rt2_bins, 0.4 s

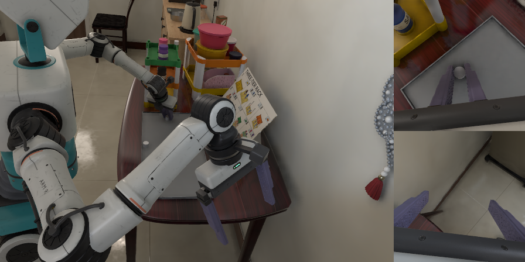R 427 -546 1110, 33 -26 -91, -94 -22 -27, 128. L 587 295 804, 38 32 -87, 65 -76 0, 23. Base. Camera 94 -864 1626, 41 71 -58, 90 -42 12

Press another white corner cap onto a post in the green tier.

0 128 128 128 128 128 128 0 128 128 153 128 128 128 231 128 128 128
